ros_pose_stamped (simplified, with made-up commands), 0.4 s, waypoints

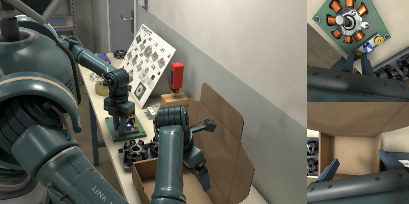R 417 -178 149, 36 10 -93, 26 -97 0, 110. L 322 227 46, 1 0 -100, 62 -79 0, 20. Base. Camera 95 -741 720, 30 82 -49, 94 -33 3
right_pose: {position: {x: 0.4170, y: -0.1781, z: 0.1486}, orientation: {x: -0.974, y: -0.128, z: -0.187, w: 0.025}}
right_gripper: {position: 0.1100}
left_pose: {position: {x: 0.3224, y: 0.2267, z: 0.0464}, orientation: {x: 0.945, y: 0.327, z: 0.003, w: 0.000}}
left_gripper: {position: 0.0195}
base: {forward: 0.0000, left: 0.0000, turn_left: 0.000}

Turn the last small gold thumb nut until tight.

left_pose: {position: {x: 0.3221, y: 0.2295, z: 0.0464}, orientation: {x: 0.998, y: 0.063, z: 0.005, w: -0.002}}
left_gripper: {position: 0.0153}
base: {forward: 0.0001, left: 0.0000, turn_left: 0.000}
